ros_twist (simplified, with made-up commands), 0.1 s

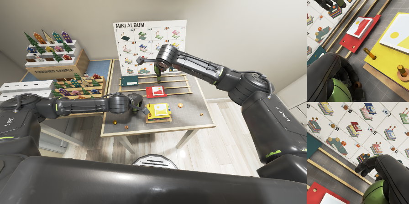R 568 22 94, -1 -1 -100, 98 17 -1, 75, tips 15 2 124, 24 91 126, 6 92 125, -10 41 66, -21 39 59. L 404 116 -4, 0 0 -100, -97 24 0, 4, tips 17 -32 107, 18 -59 108, 6 -44 74, -10 -40 66, -21 -39 59. Base. Head 5 57. Camera 93 7 547, 55 5 -84, 9 -100 0

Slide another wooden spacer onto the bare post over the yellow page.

right_twist: {linear: {x: 0.000, y: 0.000, z: 0.000}, angular: {x: 0.00, y: 0.00, z: 0.00}}
right_gripper: {position: 0.075}
right_thumb: {thumb_x: 0.000, thumb_y: 0.000, thumb_z: 0.000}
right_index: {index_x: 0.000, index_y: 0.000, index_z: 0.000}
right_middle: {middle_x: 0.000, middle_y: 0.000, middle_z: 0.000}
right_ring: {ring_x: 0.000, ring_y: 0.000, ring_z: 0.000}
right_little: {little_x: 0.000, little_y: 0.000, little_z: 0.000}
left_twist: {linear: {x: 0.000, y: 0.000, z: 0.000}, angular: {x: 0.00, y: 0.00, z: 0.00}}
left_gripper: {position: 0.000}
left_thumb: {thumb_x: 0.000, thumb_y: -0.016, thumb_z: -0.002}
left_index: {index_x: 0.000, index_y: 0.009, index_z: -0.002}
left_middle: {middle_x: 0.000, middle_y: 0.000, middle_z: 0.000}
left_ring: {ring_x: 0.000, ring_y: 0.000, ring_z: 0.000}
left_little: {little_x: 0.010, little_y: 0.010, little_z: -0.010}
cmd_vel: {linear: {x: 0.000, y: 0.000}, angular: {z: 0.00}}
head: {pan: 0.00, tilt: 0.00}
